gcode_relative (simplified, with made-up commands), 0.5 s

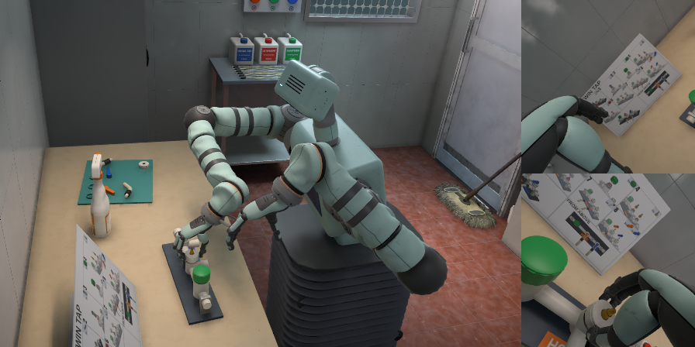R 486 101 89, 0 0 -100, 100 -7 0, 31, tips 12 16 104, 21 60 105, 5 60 105. L 406 366 329, -1 0 -100, -100 0 1, 81, tips 13 10 103, 18 -89 104, 3 -90 105. Base. Camera 676 1163 973, -28 -82 -50, -96 27 8

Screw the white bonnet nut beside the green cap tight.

T1 G91 G1 X0.0 Y0.1 Z-0.4 A0.2 B0.2 C12.7 S44.6
T1 M100 (thumb) 0.1 -9.7 0.6
T1 M100 (index) 0.2 8.4 0.3
T1 M100 (middle) 0.0 8.7 0.4
T2 G91 G1 X0.1 Y-0.3 Z0.1
